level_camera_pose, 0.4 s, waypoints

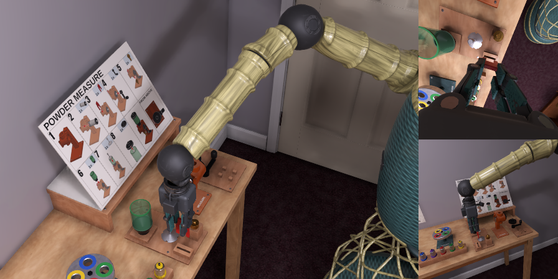R -80 1176 878, 0 100 -1, 90 -1 -43, 25. Base. Camera 1320, 0 70 71, 100 0 0
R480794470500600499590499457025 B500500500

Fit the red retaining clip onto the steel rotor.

R481771497500600499590500456018
